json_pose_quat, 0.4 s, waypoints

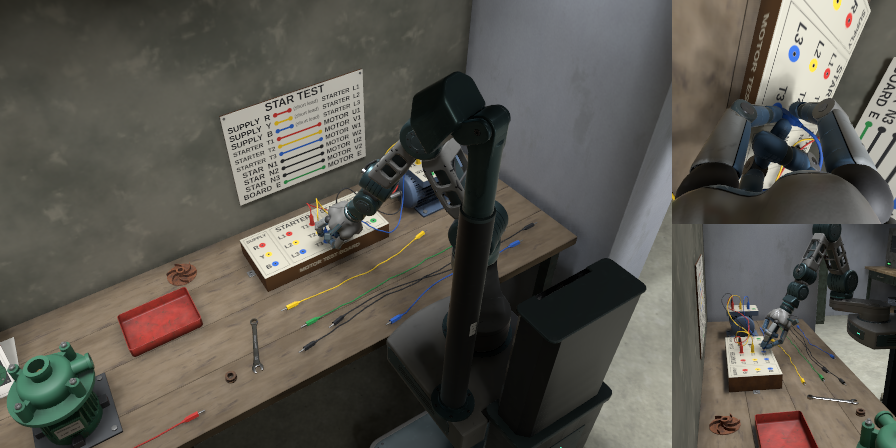R 593 99 852, 56 21 -80, 79 -43 44, 0, tips 0 -16 157, 23 0 160, 0 -23 98, 0 0 147. Base. Camera -532 624 2006, 67 -32 -67, -49 -87 -7
{"arm": {"position": [0.593, 0.099, 0.852], "rotation": [0.071, 0.788, 0.530, 0.307], "gripper": 0.000, "thumb": [0.000, -0.016, 0.157], "index": [0.023, 0.000, 0.160], "middle": [0.000, -0.023, 0.098], "ring": [0.000, 0.000, 0.147]}, "base": [0.000, 0.000, 0.000]}

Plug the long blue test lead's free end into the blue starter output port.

{"arm": {"position": [0.595, 0.099, 0.850], "rotation": [0.051, 0.752, 0.579, 0.311], "thumb": [0.000, -0.017, 0.157], "index": [0.006, 0.000, 0.153], "middle": [0.000, -0.024, 0.098], "ring": [0.007, 0.000, 0.143]}}
